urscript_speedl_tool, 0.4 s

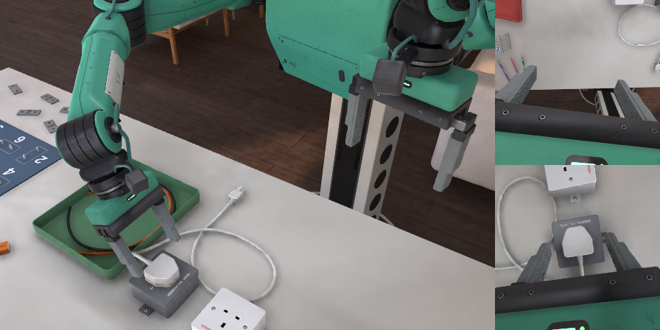R -154 569 498, 38 89 -25, -56 1 -83, 77. L 175 331 438, 0 100 0, -70 0 72, 110. Camera 668, 0 62 79, 100 1 0

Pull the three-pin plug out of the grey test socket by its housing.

speedl(in_tool([-0.028, -0.007, 0.045, -0.01, 0.01, 0.00]), a=5) # right
rq_move(111) # right
speedl(in_tool([0.000, 0.000, 0.000, 0.00, 0.00, 0.00]), a=5) # left
rq_move(0) # left
